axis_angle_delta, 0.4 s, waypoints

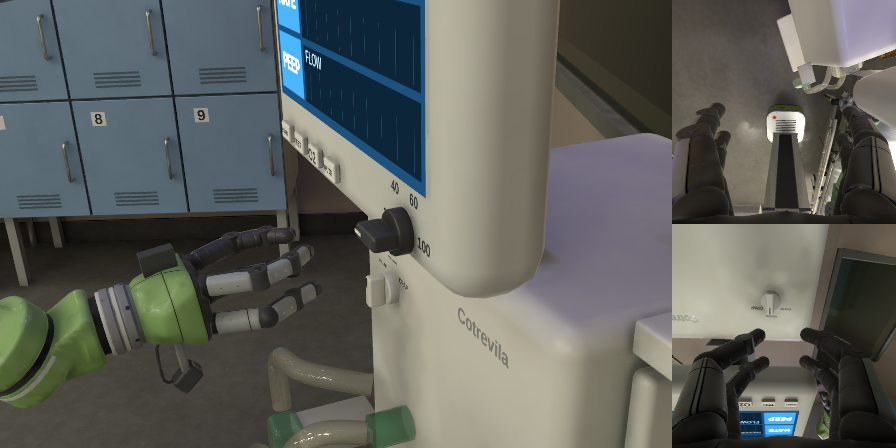R 626 -192 1026, 91 40 11, -40 91 -8, 38, tips 19 -28 146, 18 26 147, -18 26 146, -18 -26 146. L 636 34 1245, 0 0 -100, 0 -100 0, 126, tips 18 74 147, 18 -74 147, -18 -74 147, -18 74 147. Camera 710 -836 1339, -6 92 -39, 100 4 -5

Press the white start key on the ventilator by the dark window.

right position: -4.2 2.6 7.5; rotation: -0.23 -0.95 0.22 14.4; gripper: 4.9; thumb: 0.0 -0.5 0.0; index: 0.0 0.6 0.0; middle: 0.0 0.7 0.0; ring: 0.0 -0.6 0.0
left position: 0.1 0.0 0.0; rotation: -0.38 -0.92 -0.06 0.1
